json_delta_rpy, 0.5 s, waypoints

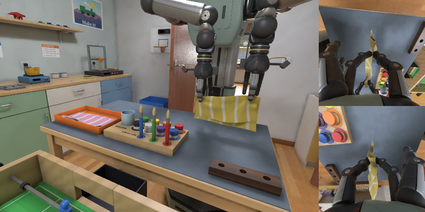R 411 98 151, 1 2 -100, -99 -15 -1, 0, tips 0 -10 146, 23 77 145, 0 8 148, -23 87 141. L 387 281 185, 1 0 -100, 99 17 1, 0, tips 0 11 146, 23 -78 145, 0 -6 147, -23 -78 145. Base. Camera 1081 367 318, -77 -56 -29, -60 80 2

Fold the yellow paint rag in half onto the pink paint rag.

{"right": {"position": {"x": 12.3, "y": -41.1, "z": -0.7}, "thumb": {"thumb_x": 0.0, "thumb_y": 18.1, "thumb_z": -8.6}, "index": {"index_x": 0.0, "index_y": 0.2, "index_z": 0.3}, "middle": {"middle_x": 0.0, "middle_y": -28.4, "middle_z": -15.7}, "ring": {"ring_x": 0.0, "ring_y": -0.1, "ring_z": 0.1}}, "left": {"position": {"x": 11.9, "y": -40.8, "z": 0.1}, "rotation": {"roll": 0.0, "pitch": -0.1, "yaw": 0.1}, "thumb": {"thumb_x": 0.0, "thumb_y": -19.4, "thumb_z": -9.8}, "index": {"index_x": 0.0, "index_y": -0.9, "index_z": -0.2}, "middle": {"middle_x": 0.0, "middle_y": 26.3, "middle_z": -14.6}, "ring": {"ring_x": 0.0, "ring_y": 0.4, "ring_z": 0.2}}}
